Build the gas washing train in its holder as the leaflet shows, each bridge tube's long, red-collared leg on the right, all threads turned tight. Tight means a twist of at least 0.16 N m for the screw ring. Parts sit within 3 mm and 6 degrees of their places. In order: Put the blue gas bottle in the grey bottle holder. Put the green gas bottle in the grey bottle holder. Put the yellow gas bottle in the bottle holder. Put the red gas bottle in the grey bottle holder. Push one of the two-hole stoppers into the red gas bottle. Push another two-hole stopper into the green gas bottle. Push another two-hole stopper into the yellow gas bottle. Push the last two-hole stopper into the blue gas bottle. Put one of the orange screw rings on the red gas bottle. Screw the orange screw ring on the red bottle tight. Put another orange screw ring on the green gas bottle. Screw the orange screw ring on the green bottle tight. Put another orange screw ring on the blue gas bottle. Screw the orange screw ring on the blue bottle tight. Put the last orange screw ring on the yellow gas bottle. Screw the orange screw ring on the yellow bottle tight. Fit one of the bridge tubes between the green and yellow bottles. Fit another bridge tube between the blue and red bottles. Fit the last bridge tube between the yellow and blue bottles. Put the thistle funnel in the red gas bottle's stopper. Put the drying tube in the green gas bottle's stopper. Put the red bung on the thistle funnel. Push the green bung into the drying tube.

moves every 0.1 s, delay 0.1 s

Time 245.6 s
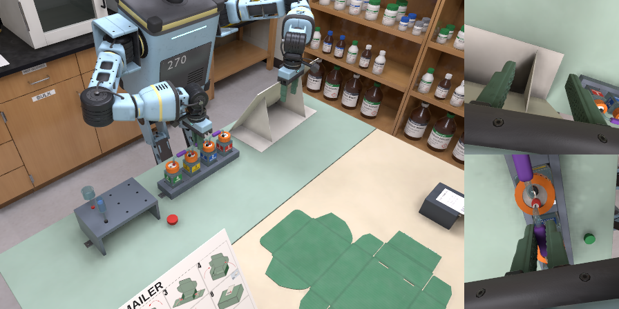C541 R467729524500600500432500573012e396666497 L553699567500600500438500422062e562638643

hold
hold
hold
hold
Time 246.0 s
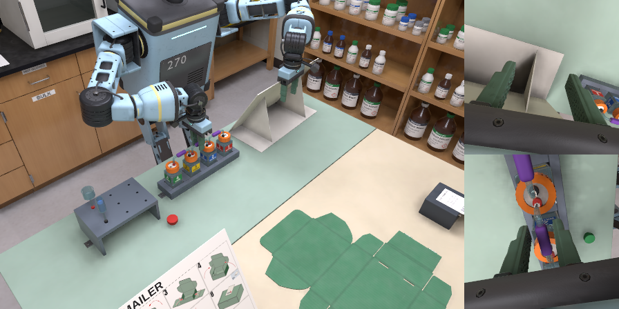C541 R467729524501600501432500573028e395666497 L553699567500600500438500422062e562638643

hold
R500494500
R499486500
R497478497499499500500
R492474493500496501530
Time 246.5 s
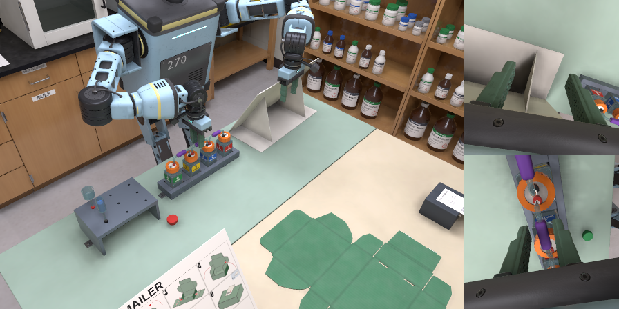C541 R467725524501600501431500573028e395665497 L553699567500600500438500422062e562638643

R482480485500491501500
R472489477500485500500
R461495469500480500500
R455495463499477500500e446493511
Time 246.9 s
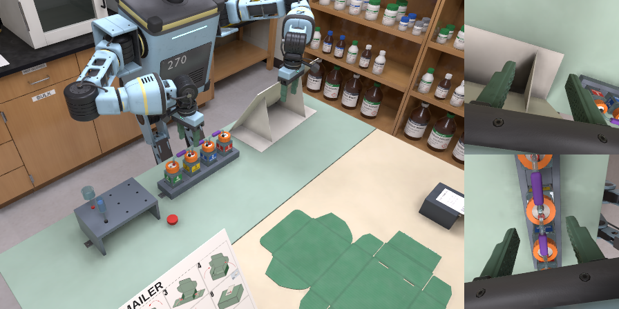C541 R458717517500600501420500560058e386661497 L553699567500600500438500422062e562638643

R452495460499475500500e446493515
R452495460500474500500e450495518
R452495460500474500500
R452494459499474500500
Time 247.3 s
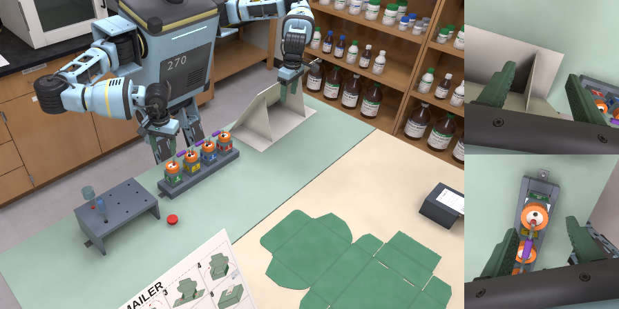C541 R437715500500600501404500528058e363659503 L553699567500600500438500422062e563639643

R451495459499474501500
R451495460499473501500
R451495459500473501500
R451495459500474501500
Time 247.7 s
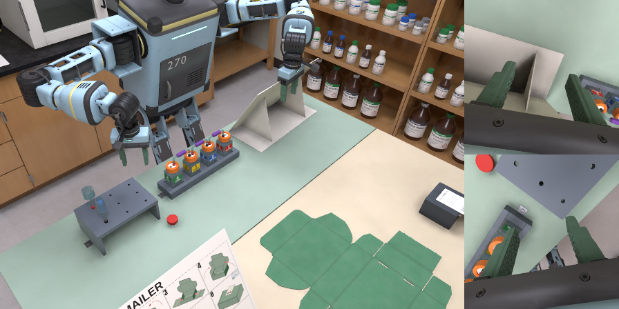C541 R416713482500600500401500489058e347658512 L553699567500600500438500422062e562638643

R452495460499474500500
R454496461499475500500
R459498466499478501500
R468500473499482501500
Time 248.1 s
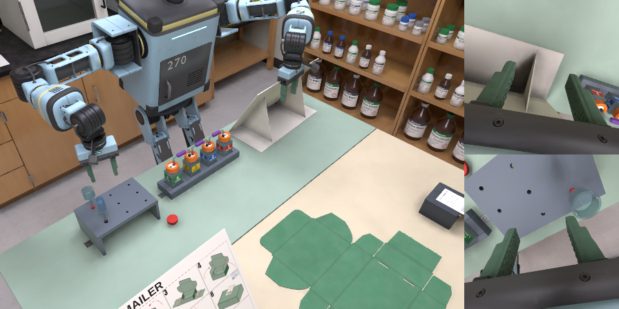C541 R395711465500600501411501454058e340658517 L553699567500600500438500422062e562638643

R478502481499488501500
R487503488500493501500
R494502495500496500500
hold
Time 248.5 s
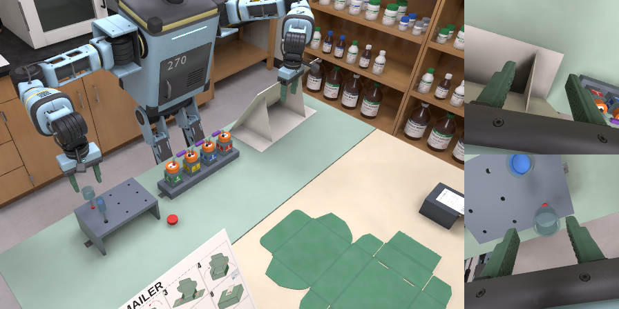C541 R387712458499600500420500440058e340658518 L553699567500600500438500422062e562638643

hold
hold
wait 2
R501500500
R502500500
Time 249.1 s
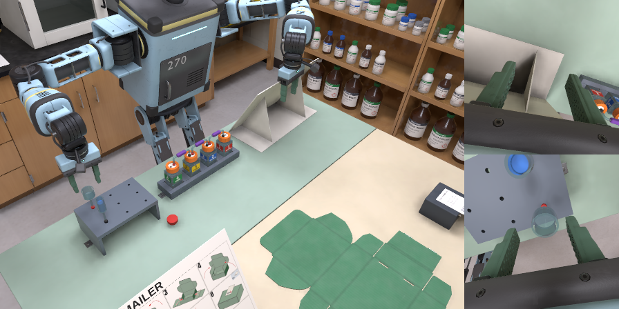C541 R387712458500600500420500440058e339658518 L553699567500600500438500422062e562638643

hold
hold
hold
R498505501
R496511501
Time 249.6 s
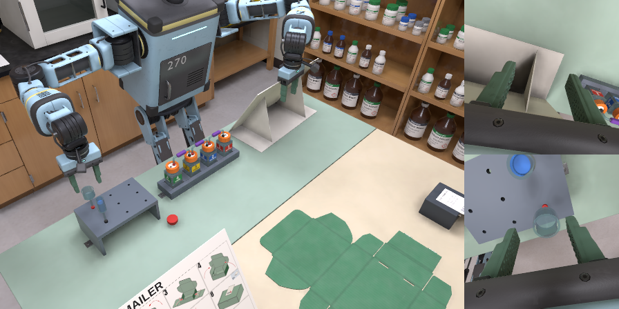C541 R387712458500600500420500440058e340658517 L553699567500600500438500422062e562638643

R495518502
R496522502
R498520501
R499514500
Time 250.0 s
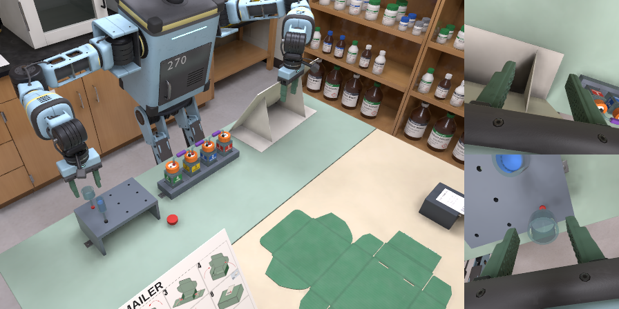C541 R385719458500600500420500440058e339658518 L553699567500600500438500422062e562638643

R500508500
R500504500
hold
hold
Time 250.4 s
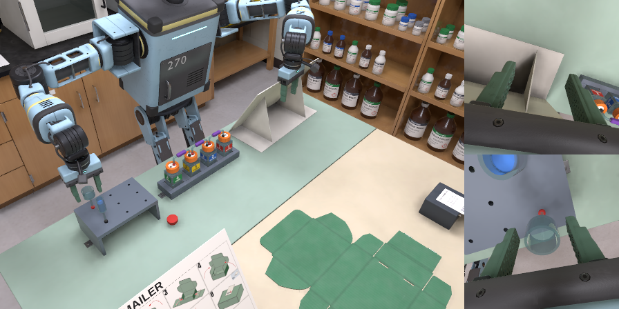C541 R385723458500600500420500440058e339659518 L553699567500600500438500422062e562638643

R501500500500500500460
R501500500500500500460
R500500500500500500460
R500500500500500500460
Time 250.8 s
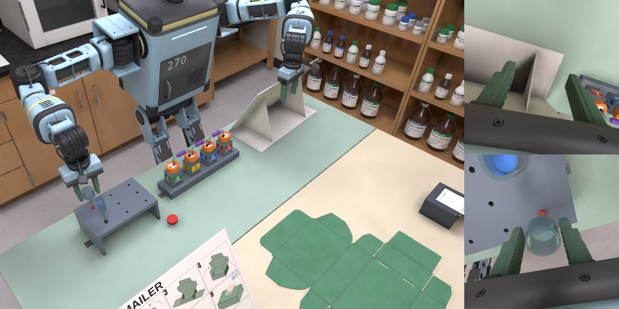C541 R385723458500600500420500440037e339659518 L553699567500600500438500422062e562638643

R500500500500500500490
R500500500501500500490
R500500500501500500490
R500500500500500500500
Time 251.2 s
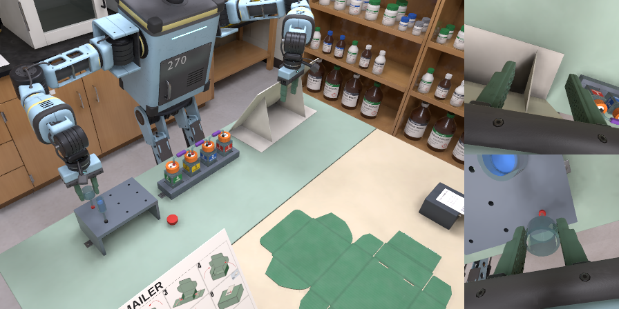C541 R385723458500600501420500440037e339659518 L553699567500600500438500422062e562638643

hold
hold
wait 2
R500493500
R500484500
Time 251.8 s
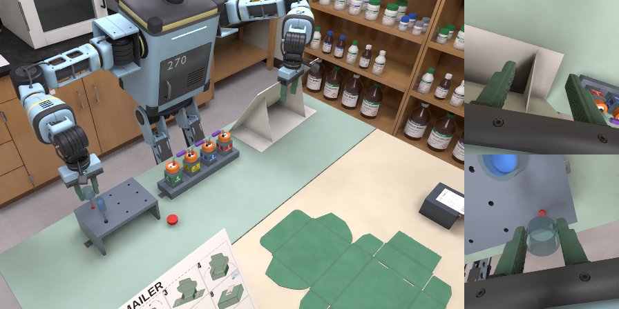C541 R385723458500600500420500440037e339659518 L553699567500600500438500422062e562638643

R500472500
R500464500
R499459500
R500458500500500501500
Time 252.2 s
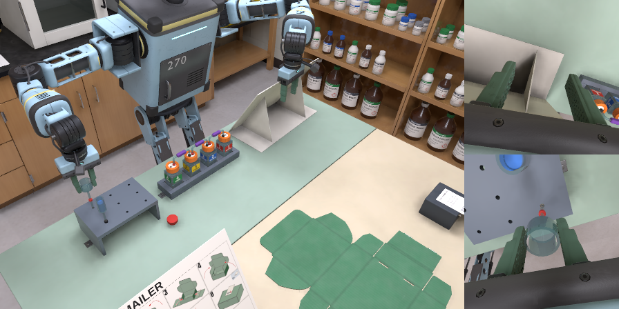C541 R385712458500600500420500440037e338658519 L553699567500600500438500422062e562638643

R503460502
R509465506
R520475517
R532485527
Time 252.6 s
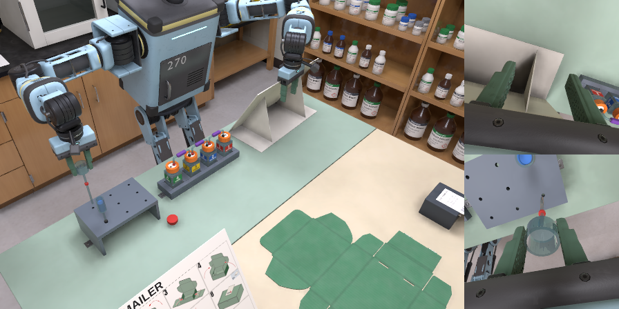C541 R387695460499600500420500440037e340656517 L553699567500600500438500422062e562638643

R542490535
R547491539
R549491542e514495487
R550491542e519493485
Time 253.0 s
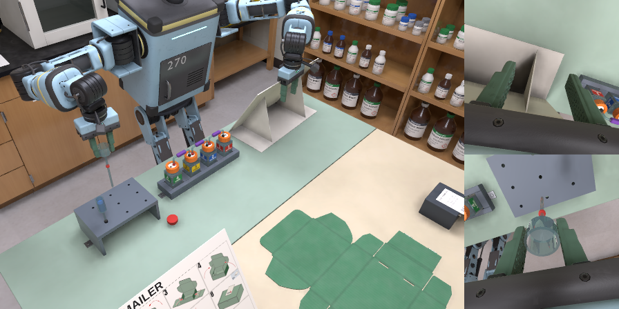C541 R403690474499600500420499440037e343656515 L553699567500600500438500422062e562638643

R550490541
R550492542
R550491541
R549492541
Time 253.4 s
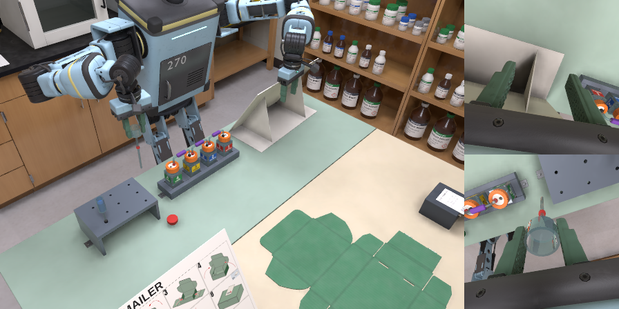C541 R425686492499600500420499440037e354653508 L553699567500600500438500422062e562638643

R549492541e545488482
R549493541e549486484
R550494541e553486487
R550498542
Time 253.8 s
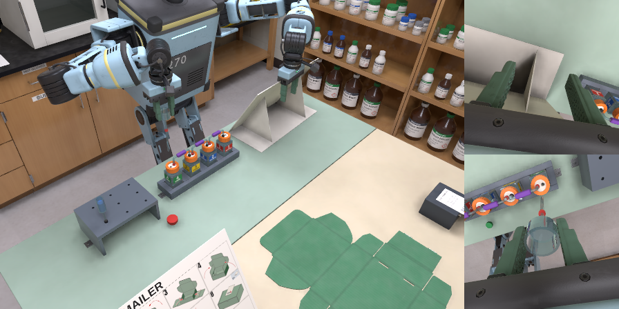C541 R446682509499600500420499440037e373648500 L553699567500600500438500422062e562638643

R550497541
R549501542
R550500542
R549500541e560489510
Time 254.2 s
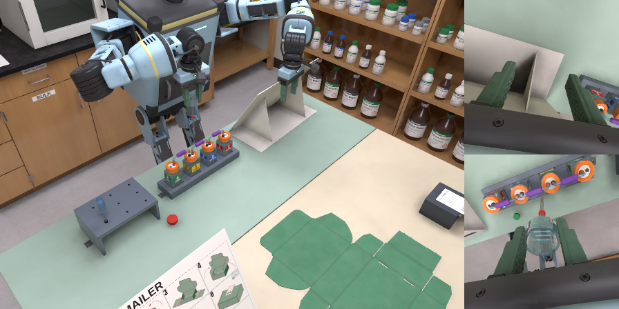C541 R467681528499600500420499440037e400644498 L553699567500600500438500422062e562638643

R546500538e555489514
R541500534
R531503525
R520508516
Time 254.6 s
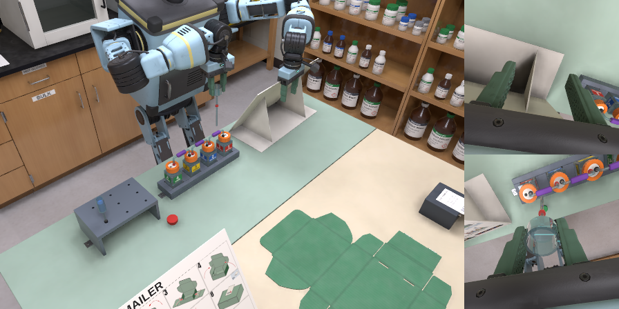C541 R487681545499600500420499440037e424640504 L553699567500600500438500422062e562638643

R509519507
R502528502
R500526500
R500518499
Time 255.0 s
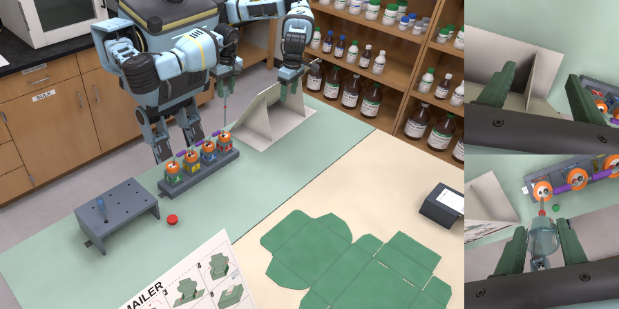C541 R492689549499600500420499440037e430644506 L553699567500600500438500422062e562638643

R500509500
hold
hold
hold
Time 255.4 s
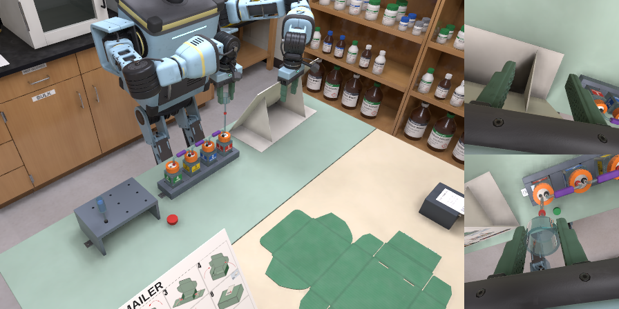C541 R492694549499600500420499440037e430647505 L553699567500600500438500422062e562638643

hold
hold
R499500499
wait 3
R502505501
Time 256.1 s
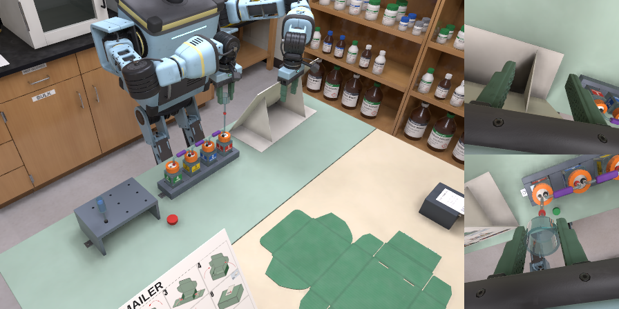C541 R492694549499600500420499440037e430647505 L553699567500600500438500422062e562638643

R503510501501499499500
R502513501
R501515500
R501520500e501507499
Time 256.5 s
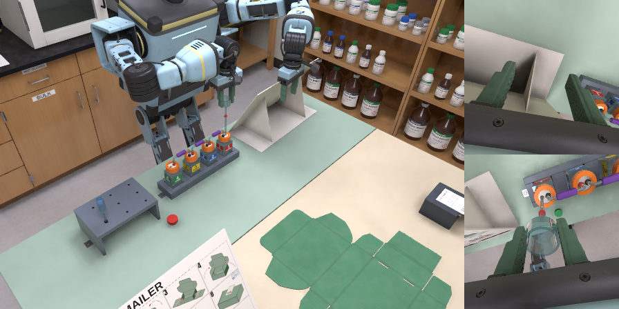C541 R493698549500600501421501439037e430649505 L553699567500600500438500422062e562638643

R500526500
R500529500
R500530501
R500527501
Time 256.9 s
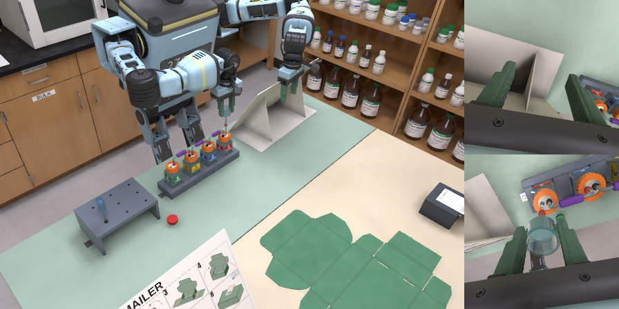C541 R493709549500600501421500439037e431654505 L553699567500600500438500422062e563638643

R500524501
R500517500
R500511500
R500505500
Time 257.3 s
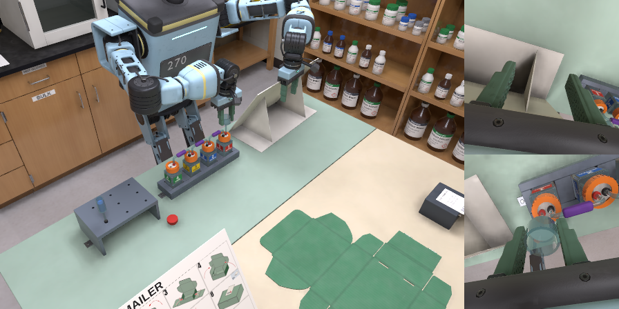C541 R493719549500600501421500439037e431660505 L553699567500600500438500422062e563638643

hold
hold
R500501500500500500516
R500500500
hold
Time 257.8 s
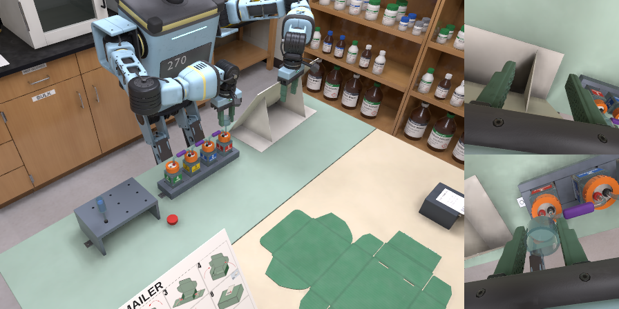C541 R493719549500600500421500439038e431660505 L553699567500600500438500422062e563638643

hold
hold
hold
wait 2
R500493500
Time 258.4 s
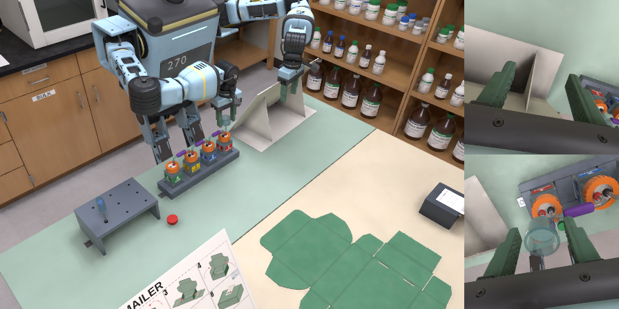C541 R493719549500600500421500439053e431660505 L553699567500600500438500422062e563638643

R500485500
R498475498
R495470494500500500493e493481498
R486474484
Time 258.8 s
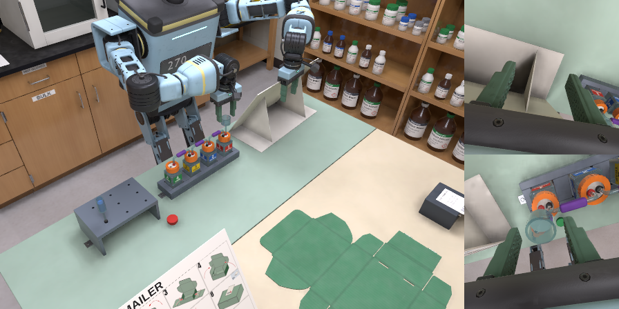C541 R493711549500600500421500439051e430657504 L553699567500600500438500422062e563638643

R475484472
R464494460
R459498453
R456500451e439501491
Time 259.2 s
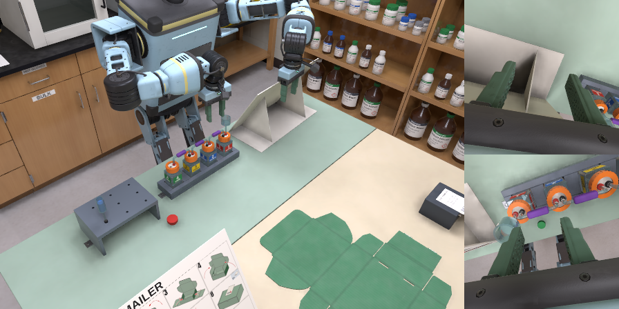C541 R481705535500600501421501439046e416653500 L553699567500600500438500422062e562638643

R456500451e439500496
R457500451e442501501
R456500450
R455501450
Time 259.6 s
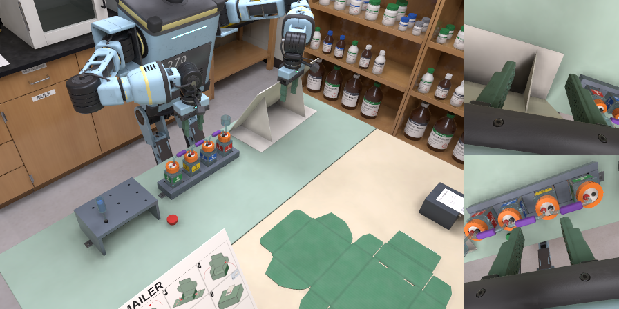C541 R462705513500600501421501439046e390654497 L553699567500600500438500422062e562638643

R456500451
R457500450
R457500450
R457500451
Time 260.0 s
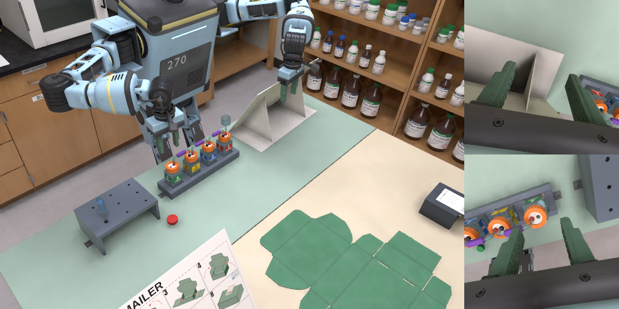C541 R443705492500600501421501439046e369656501 L553699567500600500438500422062e562638643

R456500450
R456500450e479498510
R456500449e485497508
R457500450498500500500
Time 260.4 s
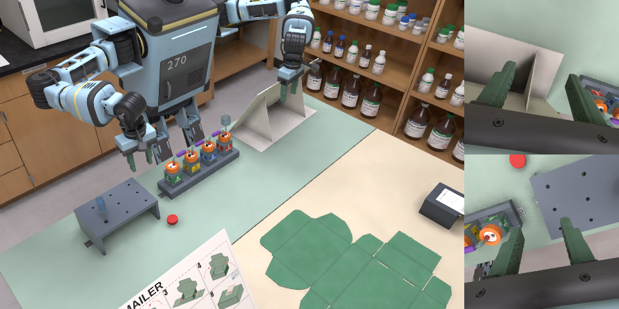C541 R424705470500600502421501439046e357656505 L553699567500600500438500422062e562638643

R458499451
R460502455
R466501460
R477502471
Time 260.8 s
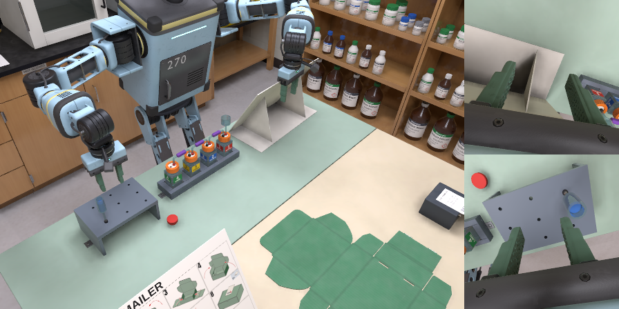C541 R406706450501600501420501439046e355657507 L553699567500600500438500422062e562638643

R487503483
R495502493
hold
R501500499
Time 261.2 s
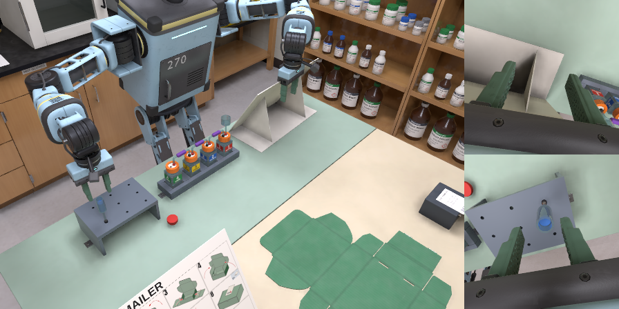C541 R400706444501600500421501439046e356657506 L553699567500600500438500422062e562638643

hold
hold
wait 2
R500500501
hold
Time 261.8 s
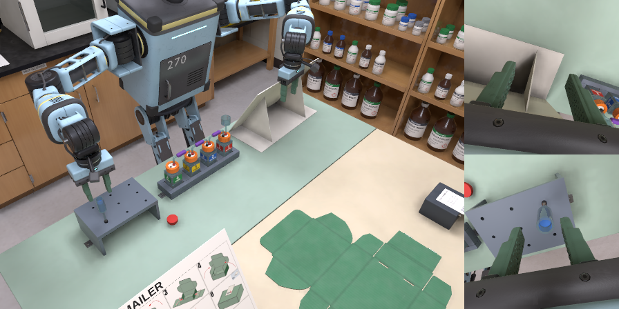C541 R400706444500600500421500439046e356657506 L553699567500600500438500422062e562638643

hold
hold
R499506501
R497512502
R496519502500499501500
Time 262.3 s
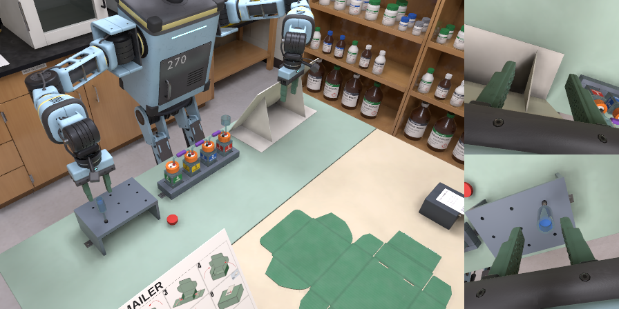C541 R400707444500600500421500439046e356657506 L553699567500600500438500422062e562638643

R496523501
R498522501501500500500
R500516500
R501508500
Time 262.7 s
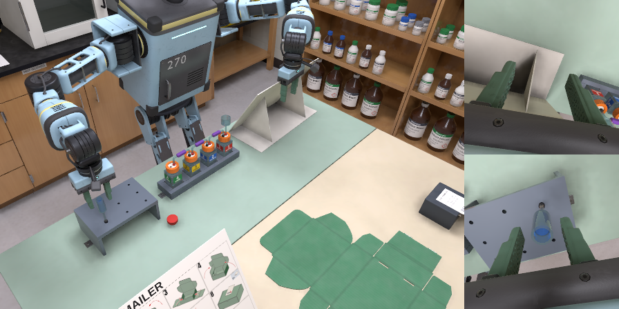C541 R399716444500600500421500439046e355659507 L553699567500600500438500422062e562638643

R500504500
hold
hold
R500500500500500500460
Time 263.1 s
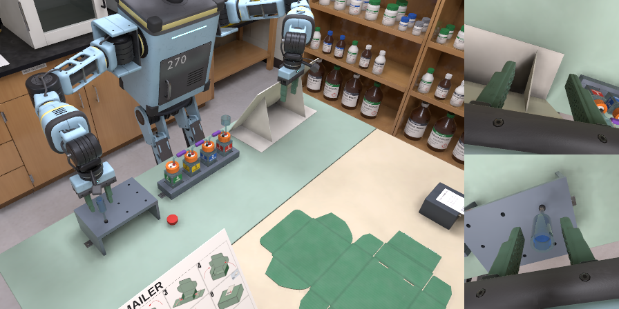C541 R399719444500600501421500439046e355660507 L553699567500600500438500422062e562638643

R500500500500500500460
R500499500500500500460
R500499500500500500469
hold
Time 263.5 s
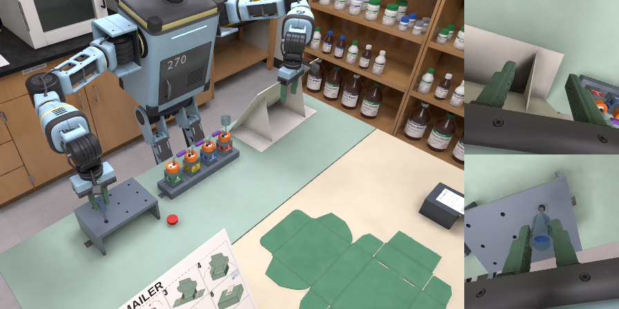C541 R399718444500600501421500439024e355660507 L553699567500600500438500422062e562638643

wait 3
R500494500
R500486500
R501475500
R504468500
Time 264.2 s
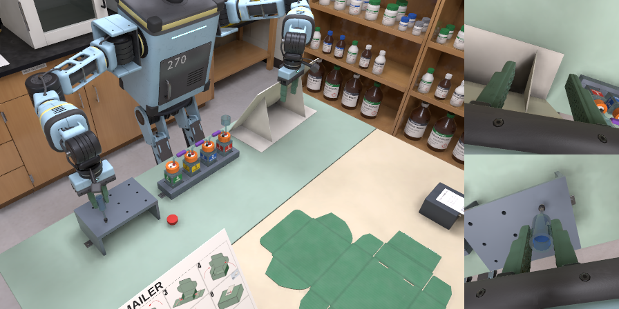C541 R399716444500600501421500439024e355659507 L553699567500600500438500422062e562638643

R515471500e509490495
R528481500
R543488500
R555492502
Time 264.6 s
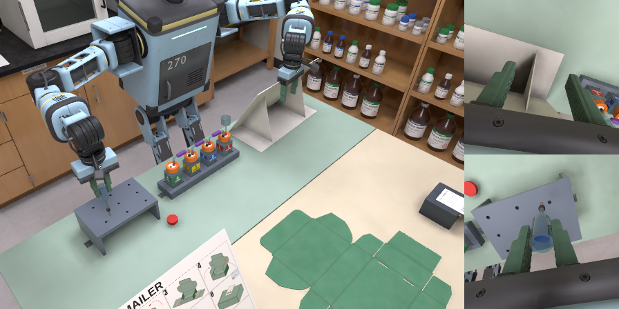C541 R405704444500600501421500439024e359656505 L553699567500600500438500422062e562639643

R561493507
R560493513499500500500
R556492522
R550491532e521494495
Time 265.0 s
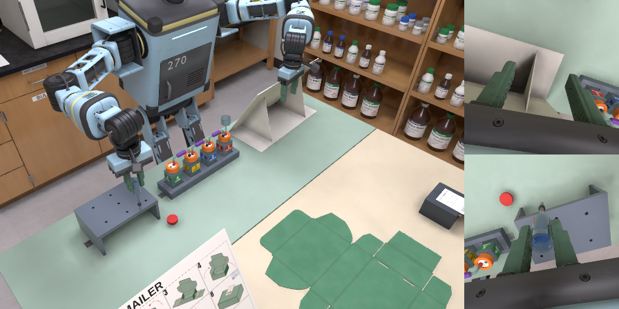C541 R430701447500600500421500439024e374655499 L553699567500600500438500422062e562638643

R540490544e510493498
R529490553e501495500
R515491558e492497502
R505492562e485498504
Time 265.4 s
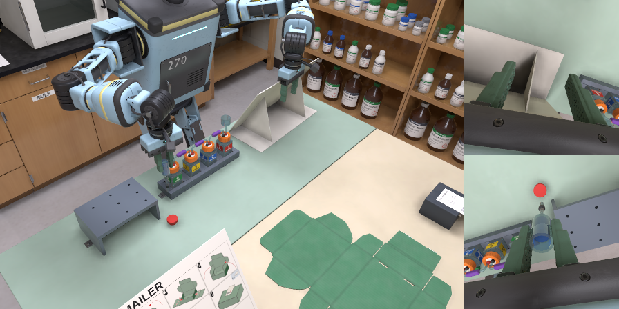C541 R448697465499600499421499439024e380652498 L553699567500600500438500422062e562638643

R495493561
R489494559
R488498550
R490503539
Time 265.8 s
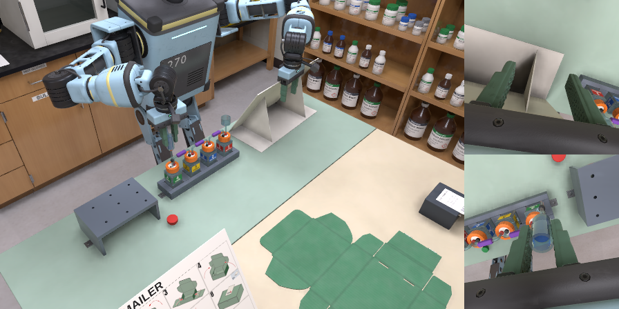C541 R447694491500600499421499439024e372652500 L553699567500600500438500422062e562638643

R494515524
R497526512
R498526504501500500500
R499518500
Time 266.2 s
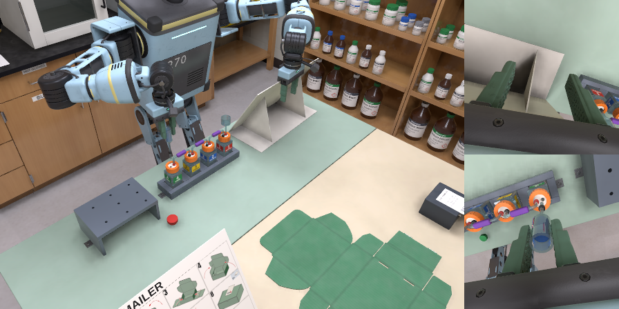C541 R445699503500600500421499439024e369654501 L553699567500600500438500422062e562638643

R500508500
hold
R500500500
hold
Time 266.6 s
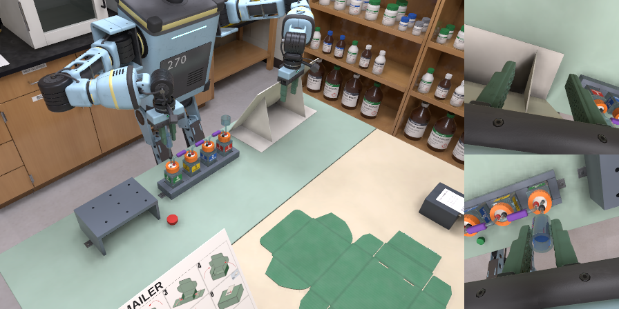C541 R444704503500600500421500439024e368656501 L553699567500600500438500422062e562638643

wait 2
R499505500
R497510501
R498513501501500500500
R499513500e499500500
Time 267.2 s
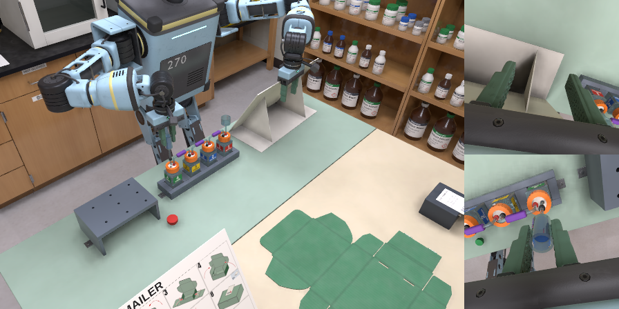C541 R444706503500600500421500439024e367657501 L553699567500600500438500422062e562638643

R500514500
R500515500
R500513500
R500510500
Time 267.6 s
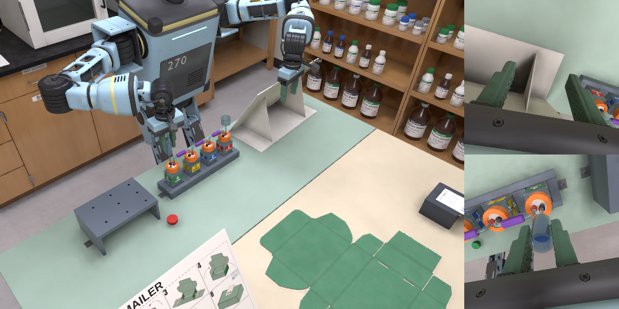C541 R444713503500600501421500439024e367658501 L553699567500600500438500422062e563639643

hold
hold
hold
R500501500500500500516
